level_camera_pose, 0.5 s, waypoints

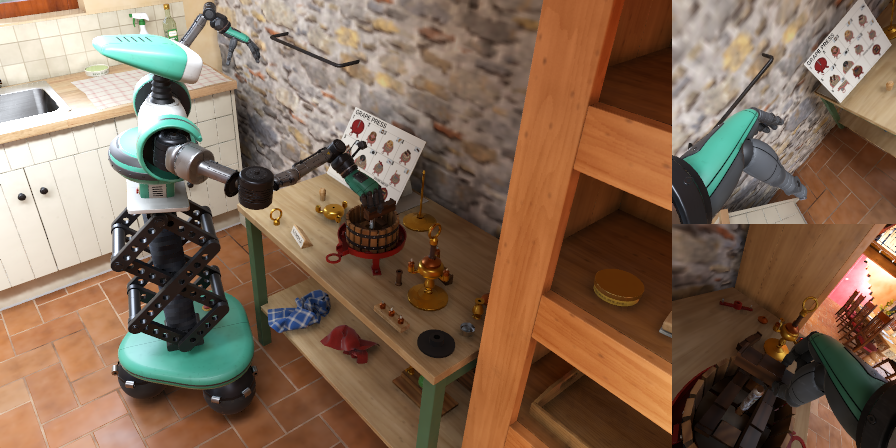R 119 947 1540, 26 97 -4, 66 -20 -72, 12, tips 15 27 124, 15 63 125, 7 45 63, -10 43 56, -22 42 51. L -372 697 2250, 0 100 0, -95 0 -31, 96, tips 15 12 123, 21 -106 124, 4 -106 125, -13 -107 122, -28 -104 102. Base. Camera 1889, 0 55 84, 100 1 0
R530737635526597496566480428012t500500500i500500500m500500500r500500500l500500500 L407674812500600500405500469096t500500500i500500500m500500500r500500500l500500500 B500500500

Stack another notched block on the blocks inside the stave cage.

R530746635527596496566478428000t502520494i503482494r500499500l501500501
